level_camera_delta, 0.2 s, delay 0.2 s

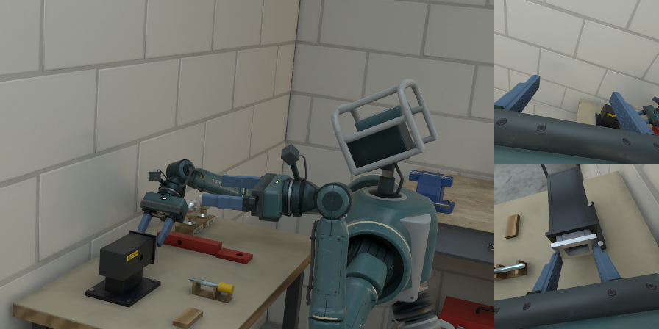R -186 636 1726, -27 66 -70, -93 1 36, 48. L -18 364 1268, -97 7 25, 25 -4 97, 110. Base. Camera 733, 2 24 97, 100 -9 0

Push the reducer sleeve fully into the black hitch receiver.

R495501488500500500500 L500500500 B500500500
